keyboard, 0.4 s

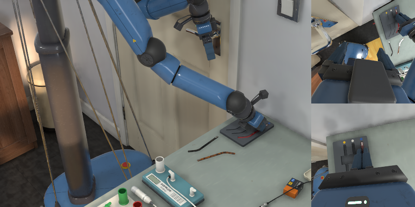R 314 1143 1422, 48 78 40, 64 0 -77, 6. L 143 919 1605, 21 98 1, 6 0 -100, 94. Camera 1947, -3 58 81, 100 6 0

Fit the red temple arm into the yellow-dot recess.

R> a1 r15 w1 x6
